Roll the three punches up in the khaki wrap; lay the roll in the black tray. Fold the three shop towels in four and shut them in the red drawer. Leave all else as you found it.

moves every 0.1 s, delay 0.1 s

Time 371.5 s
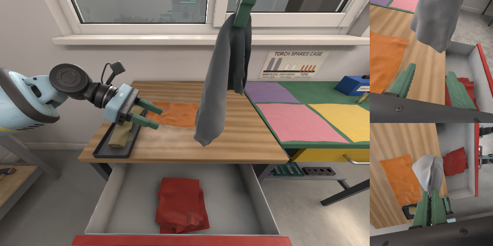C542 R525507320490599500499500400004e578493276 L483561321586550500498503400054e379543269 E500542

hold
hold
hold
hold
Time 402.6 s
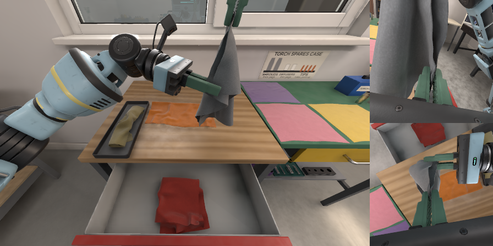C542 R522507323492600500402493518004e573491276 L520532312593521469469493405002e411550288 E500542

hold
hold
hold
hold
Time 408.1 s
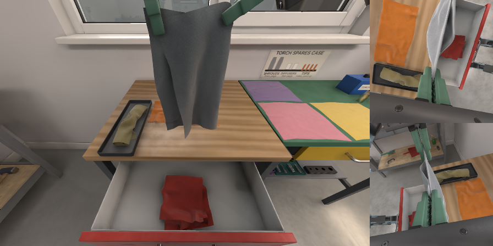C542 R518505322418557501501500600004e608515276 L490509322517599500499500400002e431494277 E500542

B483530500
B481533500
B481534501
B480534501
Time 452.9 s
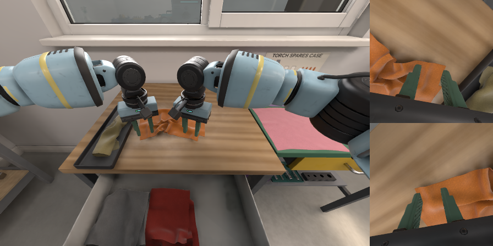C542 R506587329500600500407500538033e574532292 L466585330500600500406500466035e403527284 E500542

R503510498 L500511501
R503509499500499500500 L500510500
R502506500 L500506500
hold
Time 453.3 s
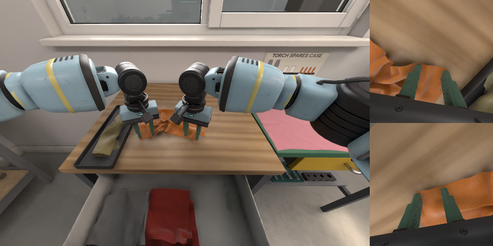C542 R508591329500600500407500537033e576534292 L466590330500600500406500466035e403529284 E500542

hold
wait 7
R500501500 L500502500
R500503500 L500503500
R500504500 L500504500
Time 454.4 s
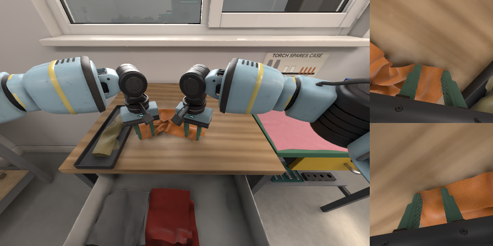C542 R508592329500600500407500537033e576534292 L466590330500600500406500466035e403530284 E500542

R500503500 L500503500
R500503500 L500503500
hold
L500503500500500501500
hold
R500503500499500500493 L500503500500500500494
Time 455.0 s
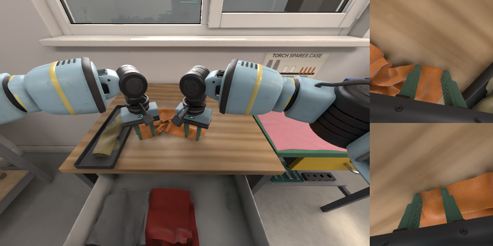C542 R508592329500600500407500537033e576534293 L466591330500600500406500466035e403530285 E500542

hold
R500503500500500500500
hold
hold
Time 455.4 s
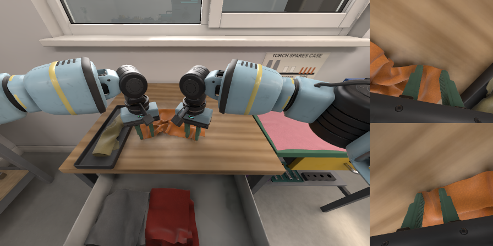C542 R508592329500600500407500537026e575534293 L466591330500600501406501466029e403530285 E500542

R500503500500500500497 L499503500499500501496
hold
hold
R500503500499500500495 L500503500500500500495
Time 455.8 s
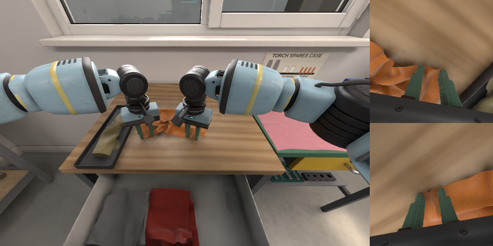C542 R507592329500600500407500537024e576534293 L466591330500600500406500466026e403530285 E500542

hold
hold
R500503500500500500496 L499503500500500500495
hold
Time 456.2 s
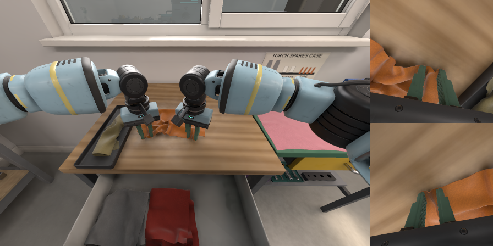C542 R507592329500600500407500537015e575535293 L466591330500600500406501466016e403530284 E500542

hold
R500503500500500500495 L499503500499500501495
hold
hold
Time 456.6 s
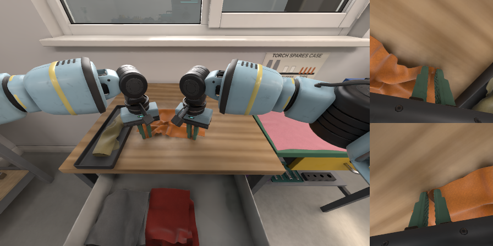C542 R507592329500600500407500537011e576535293 L466591330500600500406500466012e403530285 E500542

R500503500500500500497 L500503500500500500496
hold
hold
R500503500499500500497 L499503500500500500496
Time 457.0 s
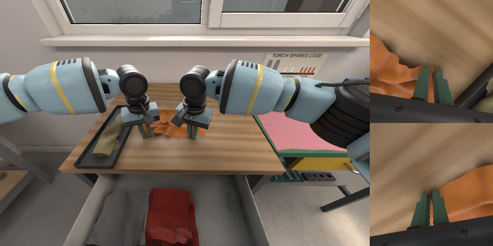C542 R507592329500600501407500537007e576534293 L466590330500600500406500466010e403530285 E500542

L499503500500500500496
R500503500500500500504
R500503500500500500495 L499504500
hold
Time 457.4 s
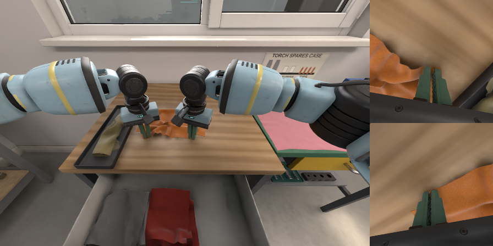C542 R507592329500600500407499537003e576535293 L466590330501600501406501466005e403530284 E500542

L499504500499500501490
hold
hold
hold
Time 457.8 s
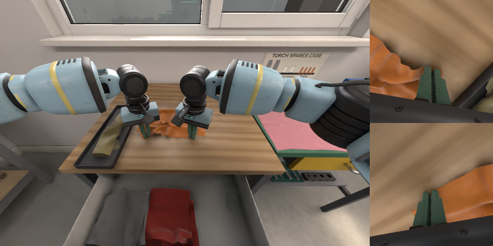C542 R507592329500600500407500537002e576535293 L466590330500600500406500466003e403530285 E500542

hold
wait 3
R501499501501498499500 L498500502501501500500e499496499
R502494502502497499500 L497496503503503500500
R503489502503496500500e505491498 L497491503504504500500
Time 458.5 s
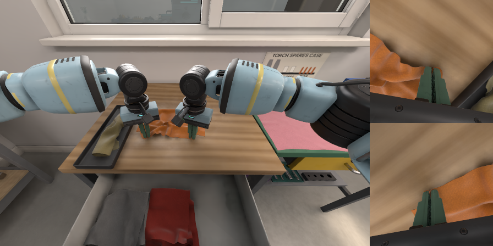C542 R508590329500600502406500535002e576533292 L465589330500600502405501468002e403528284 E500542

R503486502504495500500e504488498 L497487503504504500500
R503485503504495500500 L497485503504504501500
R503485504504495500500 L497485504504504501500
R504483506505495499500 L497483507505505500500
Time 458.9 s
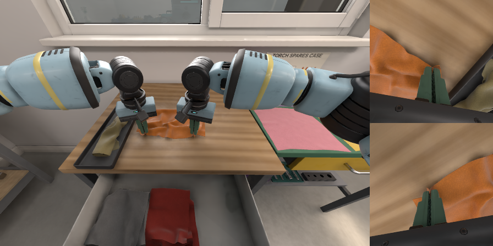C542 R509584330500600508404498527002e578530291 L464583332500600508403502474002e401525282 E500542

R505481508505494499500 L497482509505506500500
R505480511505494499500 L497480512505506501500
R505479514506494499500 L496479515506506501500
R505478517506495499500 L496479517506506501500
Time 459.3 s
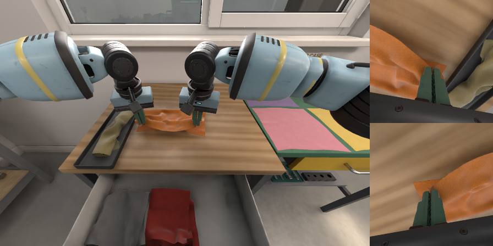C542 R511575335500599516402497519002e579525290 L462575337500599516401503483002e400522281 E500542

R505479518506495499500 L496479518506506501500
R504480518506495499500e499488497 L497480519506505501500
R504482518507496499500 L498481519506505502500
R503483519507496499500 L498483519506505502500e506491500
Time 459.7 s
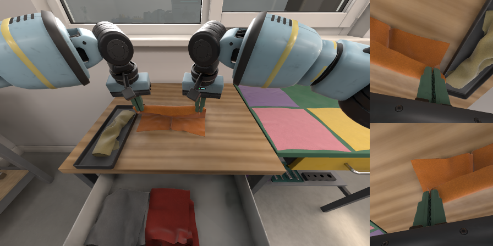C542 R513567343500597525401497512002e579521289 L461566345500597525400502491002e402519281 E500542

R502484519506497499500 L498484520507505501500
R502484520506497499500 L498485521507505501500
R502485521507497499500 L498486521506505502500
R503486522507498499500 L499486522506504502500
